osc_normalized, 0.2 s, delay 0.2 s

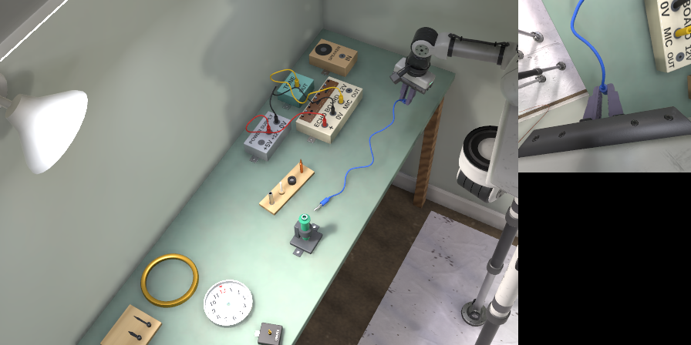R 503 -356 124, 14 8 -99, 94 -33 10, 12. Base. Camera 288 1021 1669, 28 -52 -81, -93 -35 -10

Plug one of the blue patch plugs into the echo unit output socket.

[0.194, -0.092, 0.003, 0.231, -0.072, -0.053, 1.00, 0.000, 0.000, 0.000]
